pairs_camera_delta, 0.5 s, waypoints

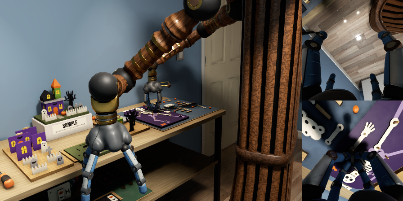R 16 43 1821, 5 97 24, -77 19 -61, 25, tips 0 -22 179, 22 0 179, 0 22 179, -22 0 179. L -117 234 818, 5 97 26, 53 -24 81, 195, tips 0 110 179, 110 0 179, 0 -110 179, -110 0 179. Base. Camera 559, -4 -97 -26

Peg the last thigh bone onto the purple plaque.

R: position x=+50 y=-41 z=+24 rotation rx=-0.4 ry=-11.5 rz=-3.1 thumb thumb_x=+0 thumb_y=+0 thumb_z=+0 index index_x=+0 index_y=+0 index_z=+0 middle middle_x=+0 middle_y=+0 middle_z=+0 ring ring_x=+0 ring_y=+0 ring_z=+0 | L: position x=+0 y=+0 z=+0 | base forward=+0 left=+0 turn_left=+0.0
